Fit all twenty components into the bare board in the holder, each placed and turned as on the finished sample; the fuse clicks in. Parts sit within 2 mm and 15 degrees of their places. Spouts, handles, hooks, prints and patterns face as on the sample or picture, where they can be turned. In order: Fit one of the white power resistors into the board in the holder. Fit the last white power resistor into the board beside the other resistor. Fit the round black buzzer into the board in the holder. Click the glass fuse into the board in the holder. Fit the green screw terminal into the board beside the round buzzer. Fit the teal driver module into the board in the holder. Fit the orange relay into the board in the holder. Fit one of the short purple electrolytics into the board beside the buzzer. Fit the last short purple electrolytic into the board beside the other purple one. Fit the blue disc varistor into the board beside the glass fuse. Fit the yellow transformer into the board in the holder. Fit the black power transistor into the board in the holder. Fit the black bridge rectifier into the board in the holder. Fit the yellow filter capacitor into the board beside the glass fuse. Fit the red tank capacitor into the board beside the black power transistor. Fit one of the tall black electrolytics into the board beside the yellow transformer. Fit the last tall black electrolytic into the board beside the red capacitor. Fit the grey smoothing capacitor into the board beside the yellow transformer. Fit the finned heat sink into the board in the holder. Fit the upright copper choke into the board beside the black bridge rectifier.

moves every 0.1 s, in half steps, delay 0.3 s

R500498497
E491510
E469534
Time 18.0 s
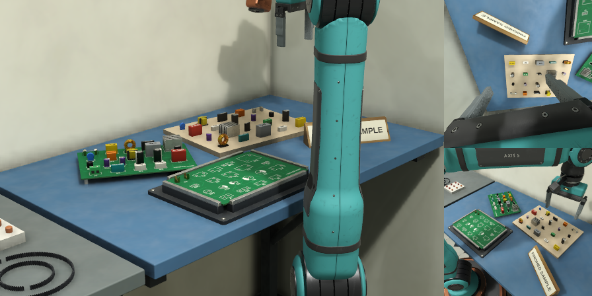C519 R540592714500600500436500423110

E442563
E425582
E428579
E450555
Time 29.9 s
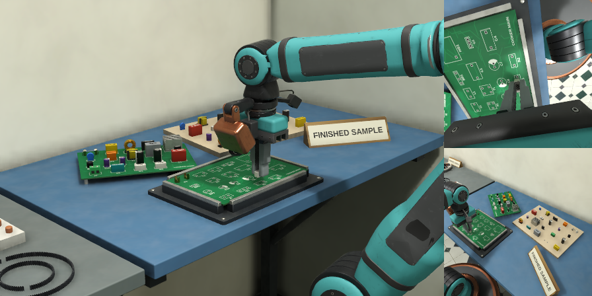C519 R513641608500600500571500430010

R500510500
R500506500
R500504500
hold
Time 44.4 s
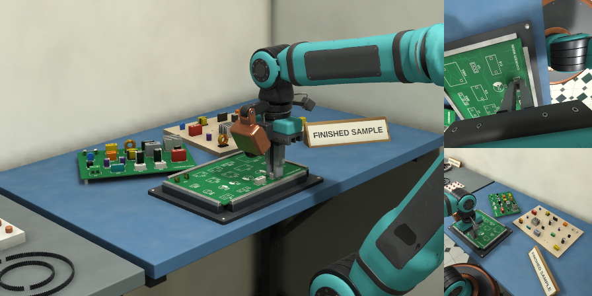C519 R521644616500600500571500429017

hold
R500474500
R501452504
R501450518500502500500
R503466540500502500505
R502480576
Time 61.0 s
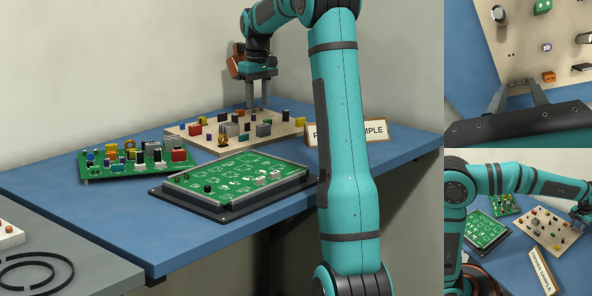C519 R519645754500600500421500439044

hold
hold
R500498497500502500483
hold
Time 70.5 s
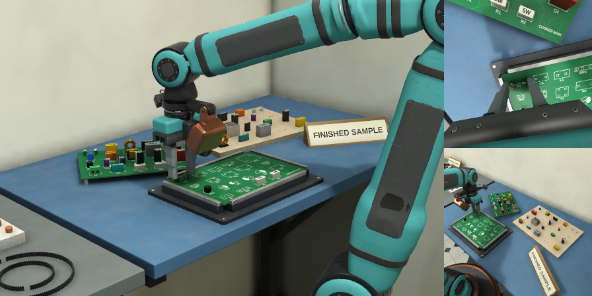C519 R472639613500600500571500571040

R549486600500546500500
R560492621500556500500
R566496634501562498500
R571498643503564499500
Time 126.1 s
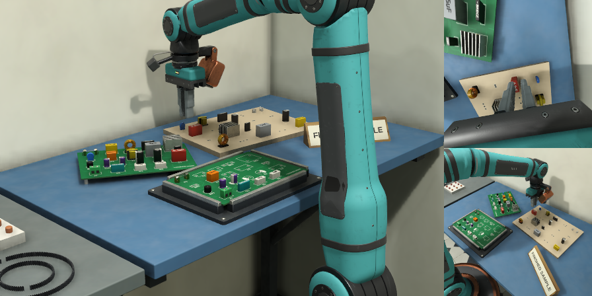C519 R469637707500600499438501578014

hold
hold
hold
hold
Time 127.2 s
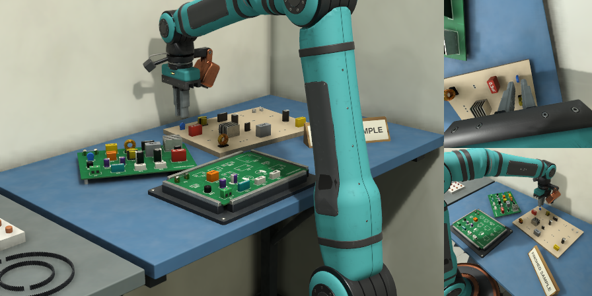C519 R467640714500600500439500579014

R500530497
R501528498
R501522498
R501518498
R500512497
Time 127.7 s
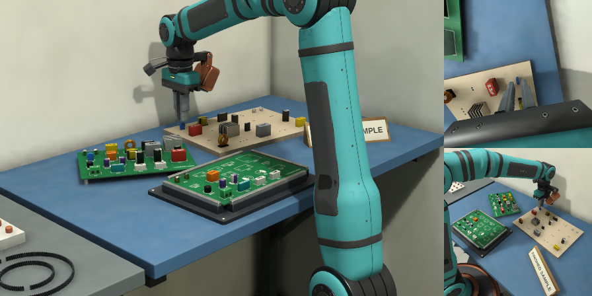C519 R467643714500600500439500579014

R501508496
hold
R501500498
hold
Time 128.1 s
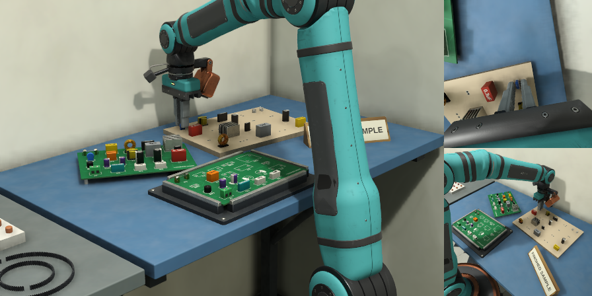C519 R467647714500600500439500579014

R501498498500498500486
hold
hold
hold
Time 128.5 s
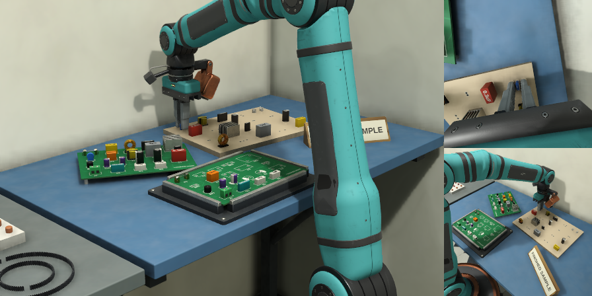C519 R467648714500600500439500579013

hold
hold
hold
R498490499
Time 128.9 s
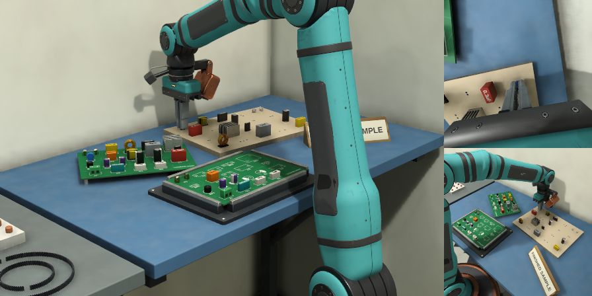C519 R467648714500600500438500579005

R498480499
R500462497
R502448494
R503438480
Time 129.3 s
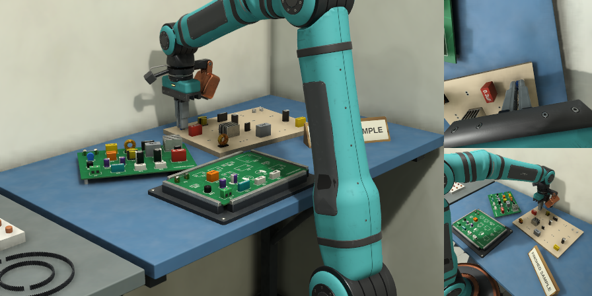C519 R467646714500600500438500579005

R504436460
R507448427500498500500
R512464395
R515482372500496500500
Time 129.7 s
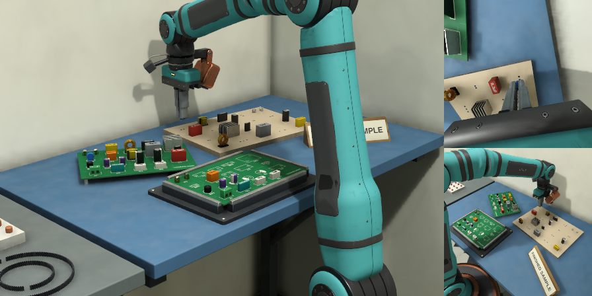C519 R467637711500600500438500579005

R517492357500494500500
R517496352
R518498349500494500500
R518498348
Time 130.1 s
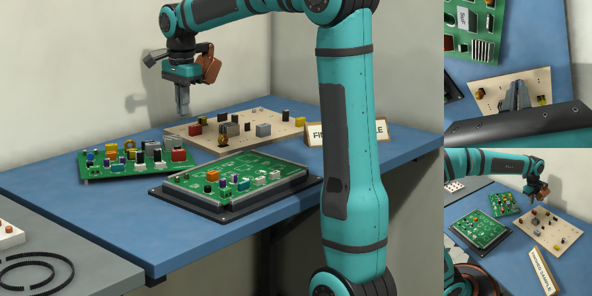C519 R470633692500600500437500577005

R518498348499494502500
R517498348
R518498349497494500500
R518498347
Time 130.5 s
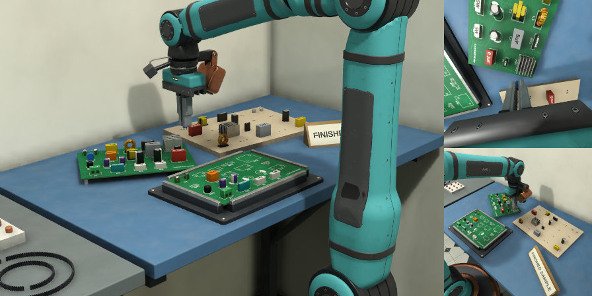C519 R472633666500600501434499575005

R519498347499494499500
R518500349
R518502351499494501500
R517506357
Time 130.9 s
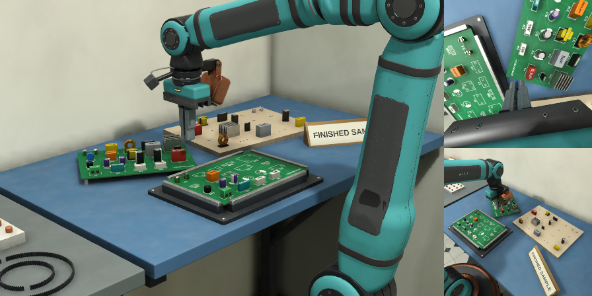C519 R475633640500600501432500574005

R515510368497494500500
R511514394
R509512422
R505508455
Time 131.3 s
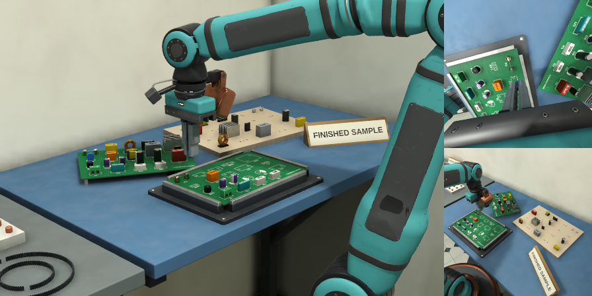C519 R478634615500600501430499572005

hold
hold
hold
hold
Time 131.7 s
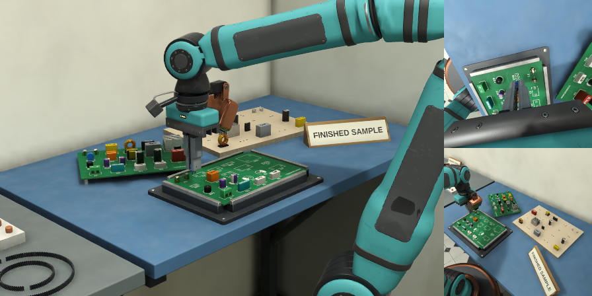C519 R479636605500600500429500571005

R501508499
R501518499
R501524499
R500524500
R501520499
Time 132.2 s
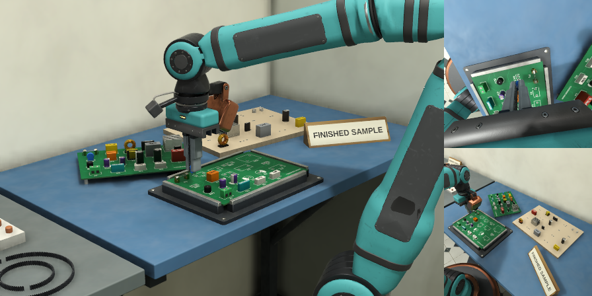C519 R479637605500600500429500571005

R501518499
R501514499
R501512499
R501508499
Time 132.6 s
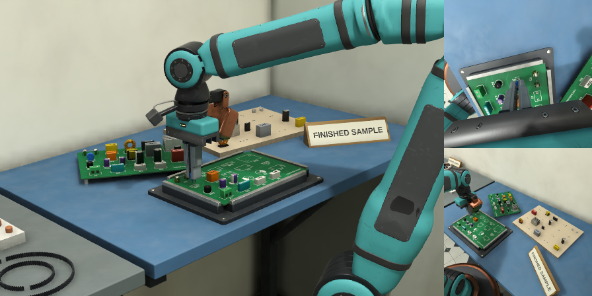C519 R479641605500600500429501571005

R501506499
hold
hold
hold
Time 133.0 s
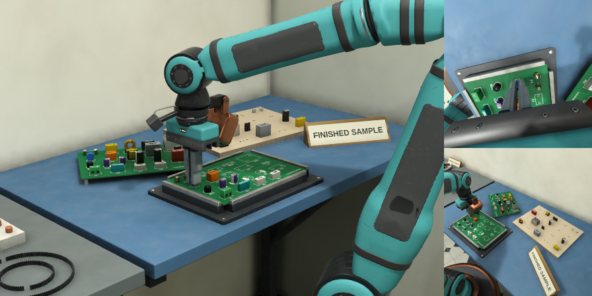C519 R479643605500600500429501571005

hold
R500500500500500500510
R500500500500500500507
hold
R501498499
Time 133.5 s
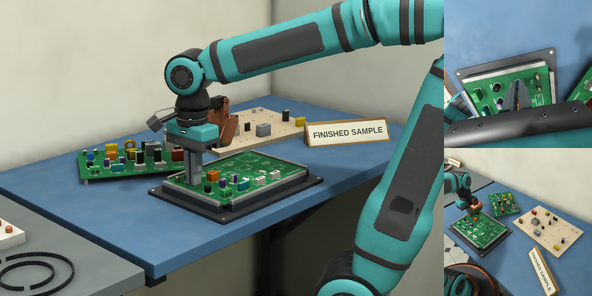C519 R479644605500600500429500571007

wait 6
R503498500
hold
hold
hold
R501472499
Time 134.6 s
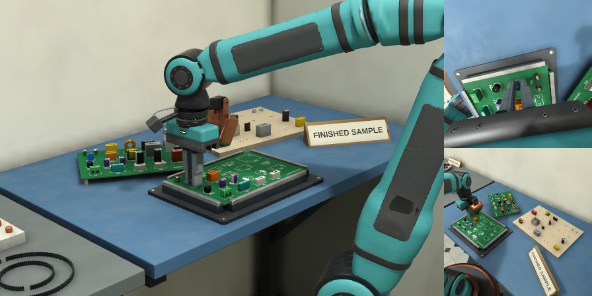C519 R479644605500600500429501571012

R501450501
R501448518
R501466541501500501519
R501482578500502500500
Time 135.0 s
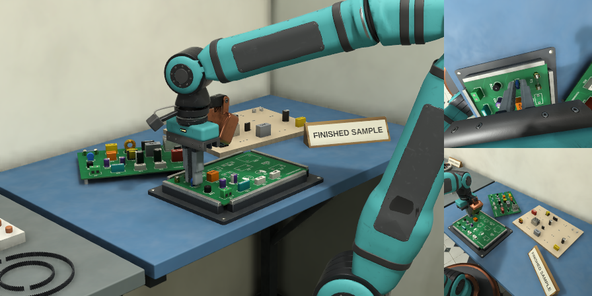C519 R479640605500600500429501571012

R503488610500504500500
R502492637
R503496654501506499500
R502498661503506500500
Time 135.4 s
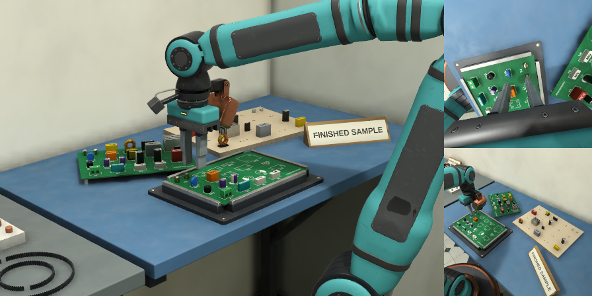C519 R479636617500600499430500571031

R503498664503506500500
R504498665503504500500
R504498667503504500500
R505500667501506499500
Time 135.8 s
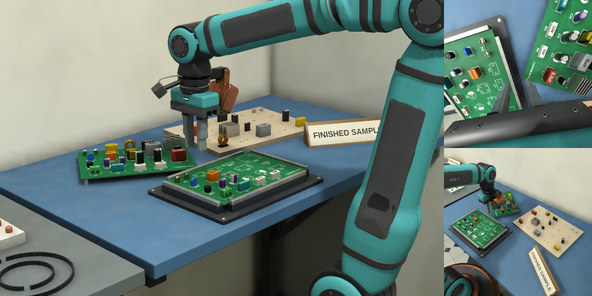C519 R479635643500600499432501573031

R504500665
R504500664501506499500
R503500664503506500500
R503502666
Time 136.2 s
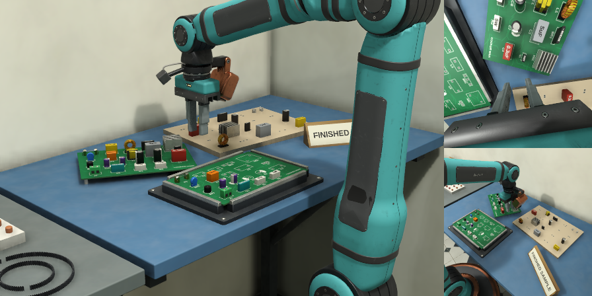C519 R480635672500600499434501575031

R503504664503504500500
R503510656503504500500
R502516642503506500500
R502520615
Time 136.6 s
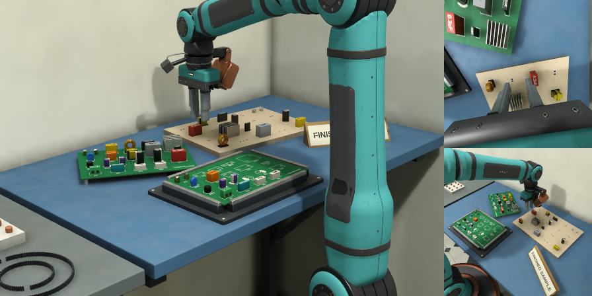C519 R480636700500600499436501577031

R501518582
R501512547500502500500
hold
hold
